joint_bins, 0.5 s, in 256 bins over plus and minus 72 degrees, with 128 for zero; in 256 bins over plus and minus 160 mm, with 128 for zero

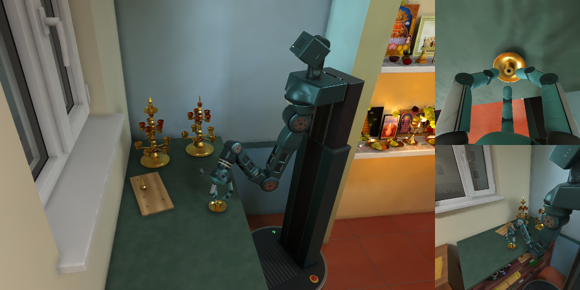R joints 20 9 135 32 -106 153, 419 -56 73, 10 3 -99, -89 -44 -10, 35, tips 0 -26 152, 23 13 152, -22 13 152. Torso joints 561. Base. Camera 947 925 1019, -40 -76 -51, -89 45 3

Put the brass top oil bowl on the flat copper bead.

128 126 126 127 132 125 62 128 128 128 128 128 128 128 128 128 128 128 128 128
